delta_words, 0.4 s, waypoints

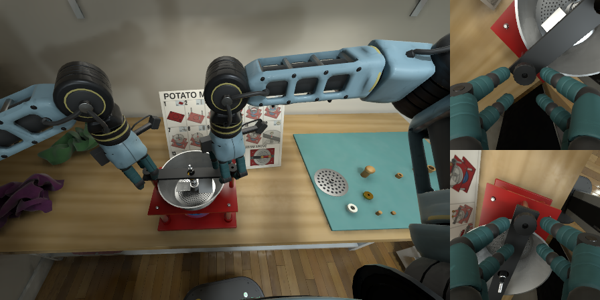R 2 361 247, 0 100 -2, 39 -2 -92, 34, tips 19 -25 131, 19 25 131, -19 22 130, -19 -22 130. L -202 360 232, 0 100 0, 76 0 -65, 33, tips 19 25 131, 19 -25 131, -19 -22 130, -19 22 130. Base. Camera 1410, 0 76 65, 100 0 0

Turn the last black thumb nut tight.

R right 15 down 1 near 11 ccw 61 close 1t500500500i500500500m500502501r500498501 L right 18 up 1 near 3 ccw 58 close 1t500500500i500500500m500499500r500501500 B500500500
